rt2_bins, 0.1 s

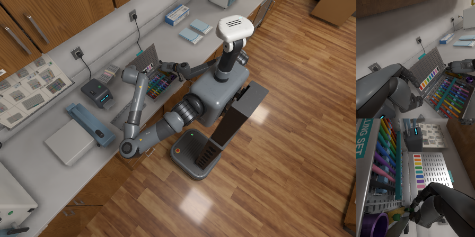R 561 -141 57, 68 -30 -67, 61 73 30, 0, tips 17 34 123, 24 57 125, 6 44 70, -13 41 63. L 495 140 253, -2 -27 -96, -93 35 -8, 11, tips 17 -27 123, 25 -65 125, 6 -44 75, -13 -40 67. Base. Camera -122 539 1121, 26 -36 -90, -76 -65 4

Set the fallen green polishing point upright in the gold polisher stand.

0 128 128 128 128 128 128 255 128 128 128 128 128 128 128 128 128 128 128 128 128 128 128 128 128 128 227 128 128 128 128 128 128 128 128 128 128 128 128 128 128 128
